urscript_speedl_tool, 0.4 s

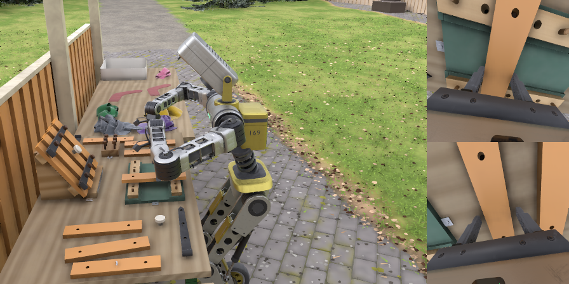R -282 791 1891, 0 100 0, -13 0 99, 75. L -220 761 1540, 0 100 0, -15 0 99, 55. Base. Camera 818, 0 37 93, 100 -1 0

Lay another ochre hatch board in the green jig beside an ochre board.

speedl(in_tool([0.000, 0.002, 0.024, 0.00, -0.01, -0.01]), a=5) # right
rq_move(173) # right
speedl(in_tool([0.079, -0.159, -0.045, -0.01, 0.01, -0.06]), a=5) # left
rq_move(82) # left
set_base([0.000, 0.000, 0.000])
